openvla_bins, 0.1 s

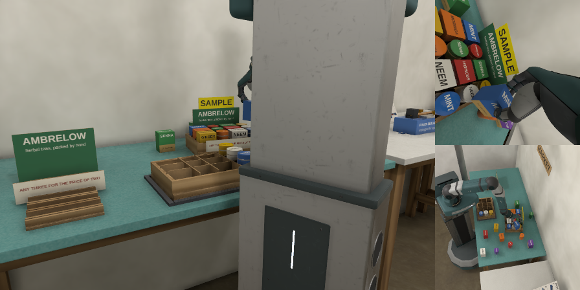R 134 -169 1239, 29 82 50, -70 -17 69, 42, tips 16 18 124, 21 74 125, 4 75 126. Base. Camera 322, 0 -97 -25

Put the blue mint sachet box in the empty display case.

128 129 128 128 128 128 71 128 128 128 128 128 128 128 128 128 128 128 128
